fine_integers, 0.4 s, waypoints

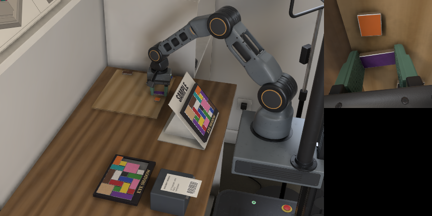R 540 -163 23, 0 0 -100, 99 11 0, 46. Base. Camera 110 1479 1111, 20 -80 -57, -97 -25 1
53985,-16291,2323,20958,23396,-4,4634,0,0,0

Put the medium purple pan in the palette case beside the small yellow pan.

53945,-14284,8692,21051,23289,11,3639,1,0,0
